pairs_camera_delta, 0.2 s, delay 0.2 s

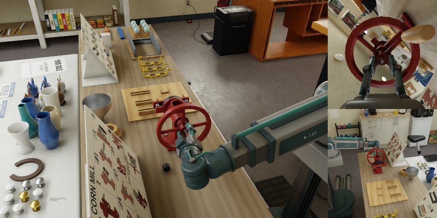R 74 78 1005, -6 -43 90, -64 71 30, 32. Base. Camera 771, -1 -82 -58

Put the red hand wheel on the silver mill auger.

position x=+0 y=+0 z=+1 rotation rx=+0.2 ry=-0.1 rz=+0.1 grip=+12 | base forward=+0 left=+0 turn_left=+0.0
